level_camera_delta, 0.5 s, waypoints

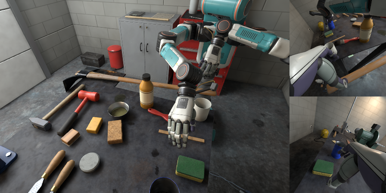R 140 463 324, 16 92 -35, -54 -22 -81, 87, tips 15 -4 122, 21 98 121, 4 99 123, -13 99 120, -28 98 101. L 284 443 723, -27 94 19, 24 -12 96, 71, tips 16 -5 122, 21 -90 122, 4 -91 123, -13 -91 119, -28 -91 104. Camera 595, -2 65 76, 100 2 0

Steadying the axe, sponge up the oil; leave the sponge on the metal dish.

R530527442484486495499t500500500i500499500m500500500l500500500 L500500500500500500499t500500500i500500500r500500500l500500500
